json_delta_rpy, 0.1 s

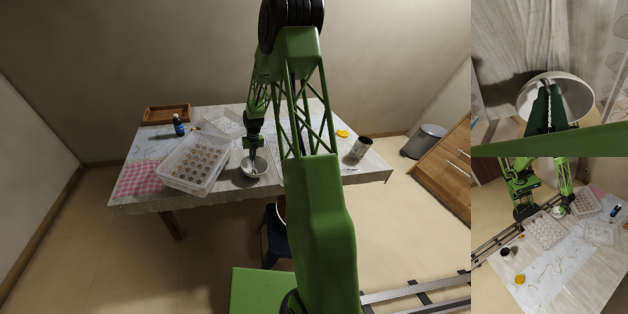R 727 159 58, -21 -5 -98, 24 -97 0, 7. Base. Camera 22 201 762, 71 5 -70, 8 -100 0

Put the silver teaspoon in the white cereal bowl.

{"arm": {"position": {"x": -0.1, "y": 0.0, "z": -0.5}, "rotation": {"roll": 0.0, "pitch": 0.1, "yaw": 0.0}, "grip": 0.25}}
